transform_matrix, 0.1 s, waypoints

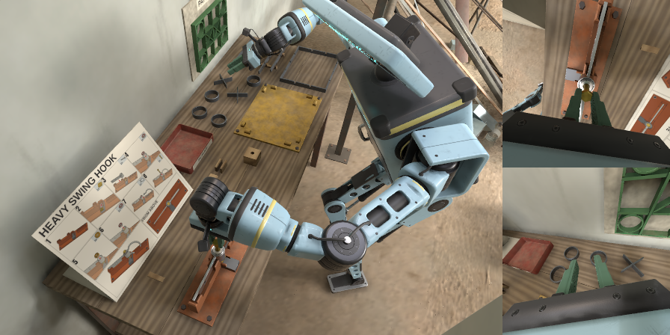R 514 -440 168, 81 -7 -58, -8 -100 0, 30. L 628 283 126, -1 1 -100, 86 -50 -1, 18. Base. Camera 604 755 1001, -9 -63 -77, -99 14 1
right matrix: 0.577 -0.082 0.813 0.514 -0.048 -0.997 -0.067 -0.440 0.815 0.000 -0.579 0.168; gripper: 0.030
left matrix: 0.503 0.864 -0.010 0.628 0.864 -0.503 0.005 0.283 0.000 -0.012 -1.000 0.126; gripper: 0.018
base: 0.000 0.000 0.000

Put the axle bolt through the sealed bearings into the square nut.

right matrix: 0.577 -0.082 0.813 0.513 -0.048 -0.997 -0.067 -0.440 0.815 0.000 -0.579 0.168
left matrix: 0.503 0.864 -0.012 0.627 0.864 -0.503 -0.003 0.283 -0.008 -0.009 -1.000 0.105; gripper: 0.000
